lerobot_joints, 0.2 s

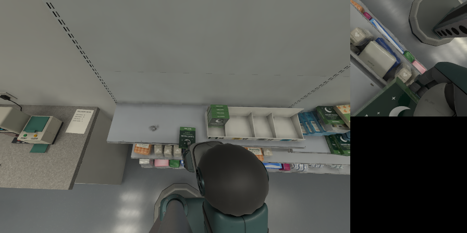R joints -98 42 132 -20 -171, 14 460 122, -3 89 -46, -6 -46 -89, 27, tips 15 25 124, 21 67 125, 4 67 126. Torso joints 938. Base. Head 90 62. Camera -60 238 890, 0 47 -88, 100 0 0
{"j1.pos": -98.2, "j2.pos": 42.1, "j3.pos": 131.7, "j4.pos": -19.8, "j5.pos": -171.0, "grip.pos": 28, "thumb_x.pos": 14.9, "thumb_y.pos": 25.3, "thumb_z.pos": 124.2, "index_x.pos": 21.0, "index_y.pos": 67.1, "index_z.pos": 125.3, "middle_x.pos": 3.7, "middle_y.pos": 67.1, "middle_z.pos": 125.8, "t1.pos": 937.5, "forward.pos": 0.0, "left.pos": 0.0, "turn_left.pos": 0.0, "pan.pos": 89.9, "tilt.pos": 61.9}

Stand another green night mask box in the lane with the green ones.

{"j1.pos": -98.2, "j2.pos": 42.1, "j3.pos": 131.7, "j4.pos": -19.9, "j5.pos": -171.0, "grip.pos": 22, "thumb_x.pos": 14.9, "thumb_y.pos": 29.7, "thumb_z.pos": 124.2, "index_x.pos": 21.0, "index_y.pos": 61.5, "index_z.pos": 125.3, "middle_x.pos": 3.7, "middle_y.pos": 68.4, "middle_z.pos": 124.8, "t1.pos": 937.5, "forward.pos": 0.0, "left.pos": 0.0, "turn_left.pos": 0.0, "pan.pos": 89.8, "tilt.pos": 61.9}
